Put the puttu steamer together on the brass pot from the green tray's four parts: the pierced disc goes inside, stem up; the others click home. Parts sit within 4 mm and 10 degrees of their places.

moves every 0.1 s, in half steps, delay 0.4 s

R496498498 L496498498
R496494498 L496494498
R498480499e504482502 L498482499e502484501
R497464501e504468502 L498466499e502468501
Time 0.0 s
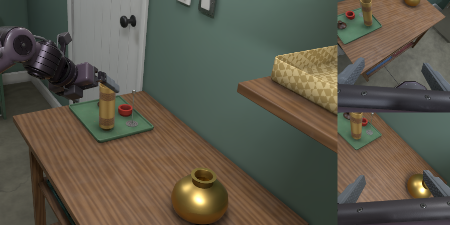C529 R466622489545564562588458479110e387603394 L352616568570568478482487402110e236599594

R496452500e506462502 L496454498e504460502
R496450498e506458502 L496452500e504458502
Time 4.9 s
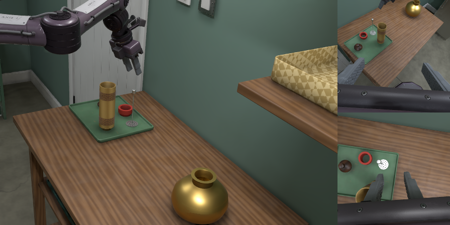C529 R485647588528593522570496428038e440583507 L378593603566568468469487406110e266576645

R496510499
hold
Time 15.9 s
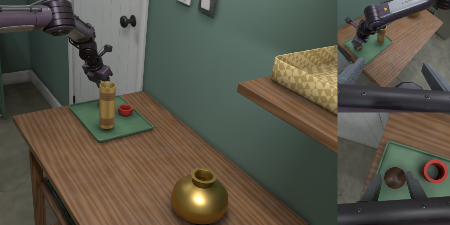C529 R454686631526588539583500444046e428588538 L377594603566568468469487406110e266577645

R499530498
R499522498502500500460
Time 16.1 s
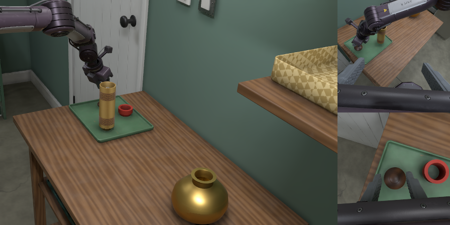C529 R454690631526589539583500445046e427590539 L377594603566568468469487406110e266577645

R499512498502500499460
R499506496500500498460
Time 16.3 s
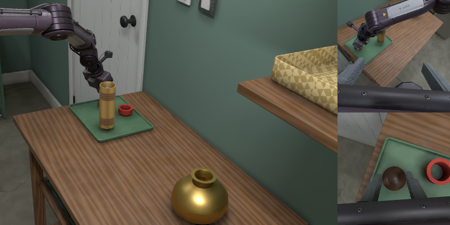C529 R454694631526589539584500445046e427592540 L377594604566568468469487406110e266577645

hold
R499498498
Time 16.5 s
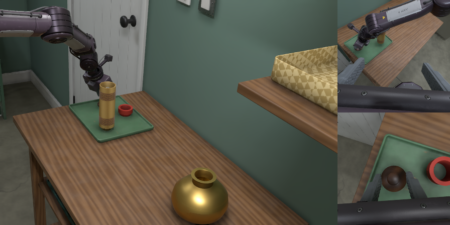C529 R454698631525588539584500445046e426595541 L377594603566568468469487406110e266577645

R498498500500500500468
R499498498
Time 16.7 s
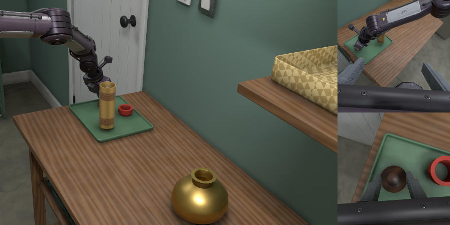C529 R454698631526588539584500445046e426596541 L377594603566568468468487406110e266577645

hold
hold
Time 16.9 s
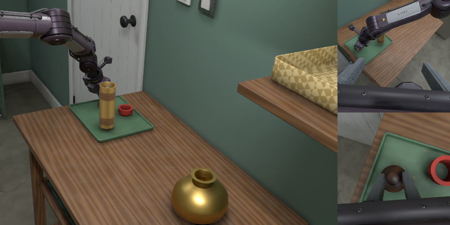C529 R454699631526588539584500445022e426596541 L377594603566568468468487406110e266577645

hold
hold
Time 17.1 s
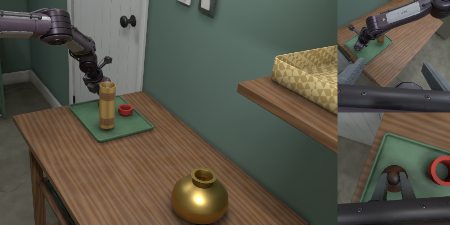C529 R454699631526588539584500445022e426596541 L377594603566568468469487406110e266577645

R499470498
R499438496
R501416490500502500500
R499410481500504502500
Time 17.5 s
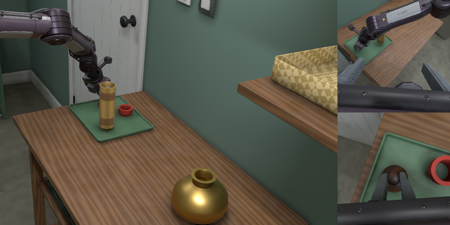C529 R454699631526588539584500445022e426596541 L377594603566568468469487406110e266577645

R500408469
R498410460500502500500
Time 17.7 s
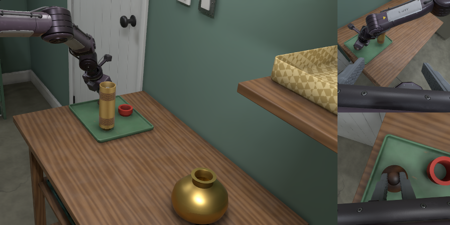C529 R454692631526588539584500445022e428591539 L377594604566568468468487406110e266577645

R498414450500504500500
R496418443500504500500
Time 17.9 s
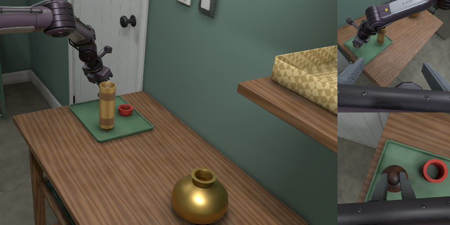C529 R454682629527588539583500444022e430585535 L377594603566568468468487406110e266577645

R496424435500504500500
R497428431
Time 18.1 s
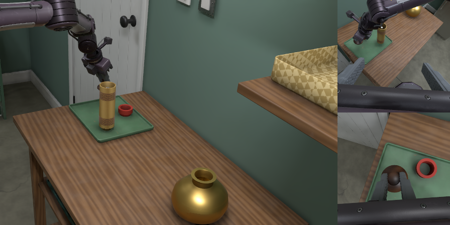C529 R454672625527588539582500443022e433579529 L377594603566568468468487406110e266577645

R497430431500504502500
R497436433
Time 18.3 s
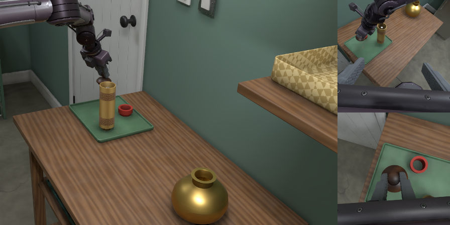C529 R454663619528588539582500442022e435574522 L377594603566568468468487406110e266577645

R496454443498502500500
R496470460
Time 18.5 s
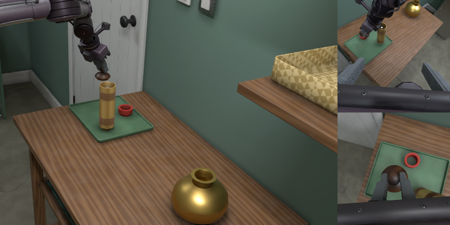C529 R453657613528588539581500441022e436572518 L377594603566568468468487406110e266577645

R497486479
hold
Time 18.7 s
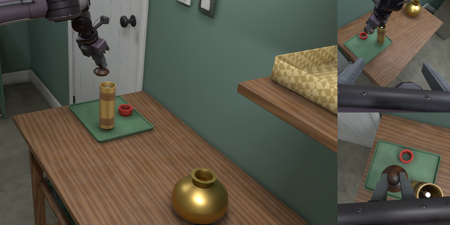C529 R453648604528588539580501440022e438567506 L377594603566568468468487406110e266577645

hold
hold
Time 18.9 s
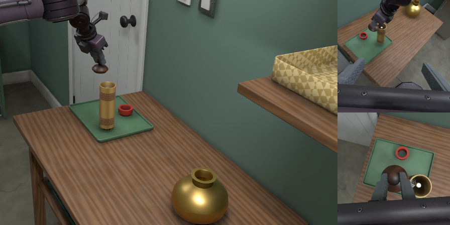C529 R452645600529588538580500440022e438566501 L377593603566568468468487406110e266577645

R517508473
R536516449
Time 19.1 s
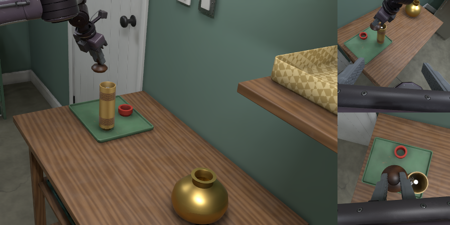C529 R452644599529588538580500440022e438566500 L377594603566568468469487406110e266577645

R542522443
R538526450
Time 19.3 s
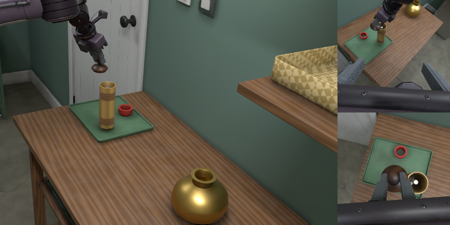C529 R452644599529588538580500440022e438566500 L377594603566568468469487406110e266577645

R523528469
R506524491e501506502
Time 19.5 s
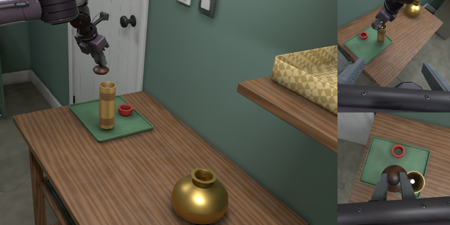C529 R456646594529588537580500440022e438568495 L377594604566568468469487406110e266577645

R498520500e501500511
R498516501
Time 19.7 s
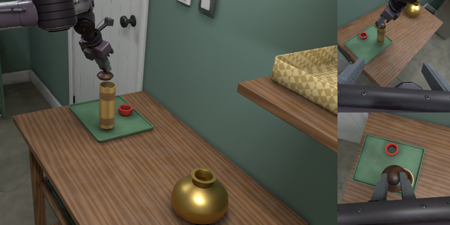C529 R461649588528588538580500440022e438570489 L377593603566568468468487406110e266577645

R498514500
R497516495
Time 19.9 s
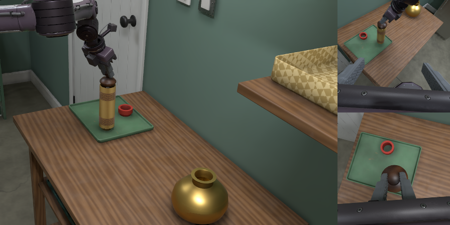C529 R462652587528588538580500440022e438571489 L378593603566568468469487406110e266577645

R499518496
hold
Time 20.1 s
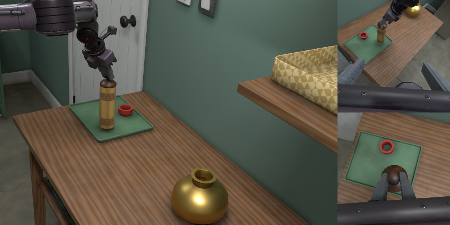C529 R462654587528588538580500440022e439571489 L377594603566568468469487406110e266577645

hold
R499508496
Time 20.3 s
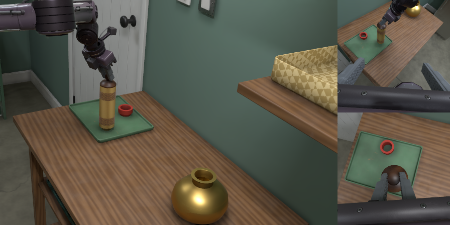C529 R462654587529588538580500440022e439572489 L377593603566568468468487406110e266577645

R499502496498500501540
R499500496498500501540
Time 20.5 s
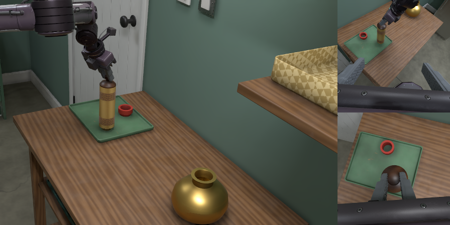C529 R462654587529588539580500440022e439572489 L377593603566568468468487406110e266577645

R497500495498500501540
R497500495498500501540
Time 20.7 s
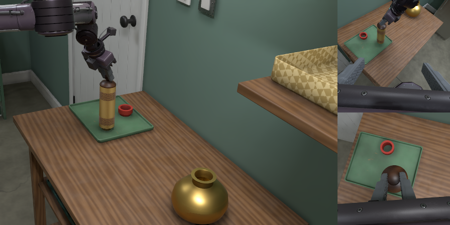C529 R462654587529588539580500440022e439572489 L377594603566568468469487406110e266577645

R497500497500500500540
R498498500500500500540
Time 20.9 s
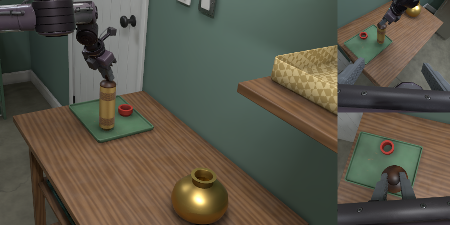C529 R462654587529588538580500440022e439572489 L378594604566568468469487406110e266577645

R498498500500502500527
hold
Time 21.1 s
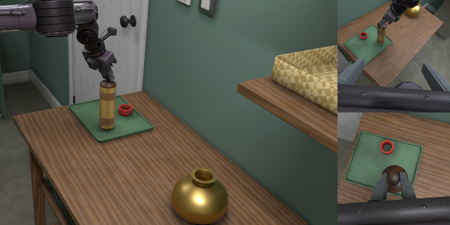C529 R462655587528588538580500440030e439572489 L378594603566568468469487406110e266577645

hold
hold
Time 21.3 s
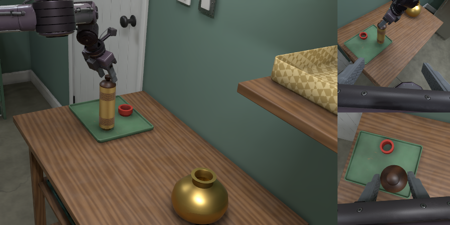C529 R462655587528588538580500440065e439572489 L377594603566568468469487406110e266577645

R499502498
R498524500503498497500
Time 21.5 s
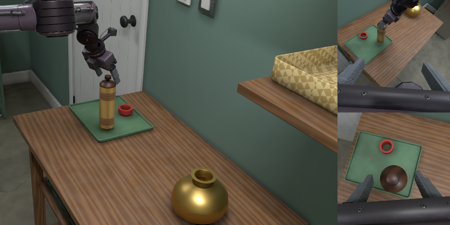C529 R462655587528588538579500439078e439572489 L377594603566568468469487406110e266577645

R500550500505500495504
R500564500507500496500
R500562500507500496500
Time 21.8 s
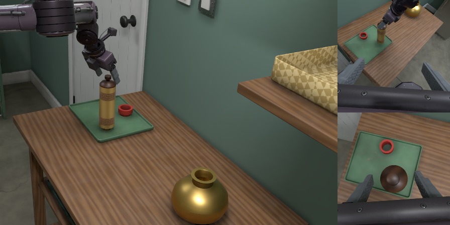C529 R462655587528588538580500439078e439572489 L377594603566568468469487406110e266577645

R498550500
R496534499500500498460
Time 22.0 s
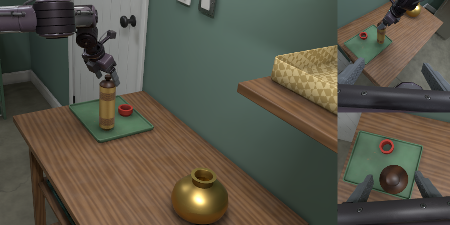C529 R462660587530587540580500440078e439575489 L377594603566568468469487406110e266577645

R498518500500500498460e501502513
R498504500500500500460
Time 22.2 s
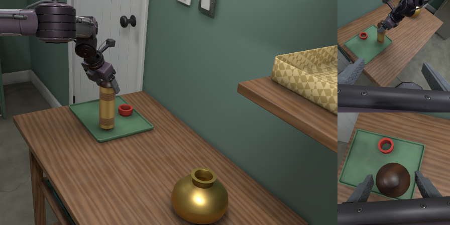C529 R462668587531585542580500440082e439578489 L378594603566568468469487406110e266577645

hold
hold
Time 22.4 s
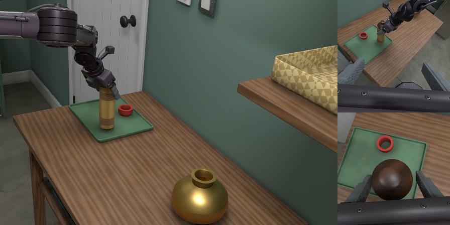C529 R462672587532585542580500440082e440579490 L378594603566568468469487406110e266577645

R499500498500500500460
R499500498500500500460
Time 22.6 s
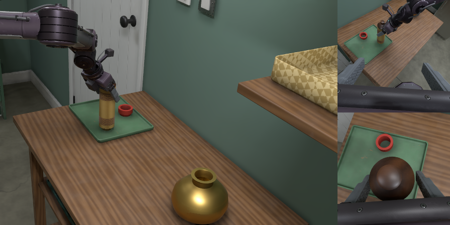C529 R462673587532585542580500440082e440579491 L377594603566568468469487406110e266577645

R499500498500500500490
R499500498500500500490
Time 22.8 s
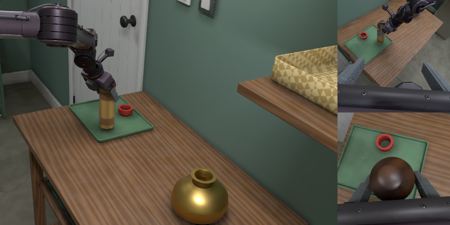C529 R462673587532585542580500440067e440579491 L377594603566568468469487406110e266577645

R498500500500500500490
hold
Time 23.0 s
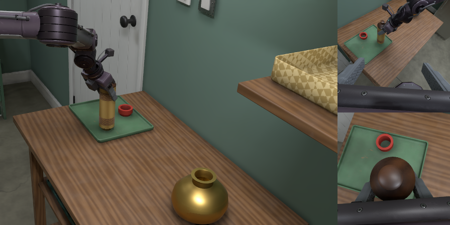C529 R462673587532585542580500440058e440579491 L377594603566568468469487406110e266577645

hold
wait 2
R499478498
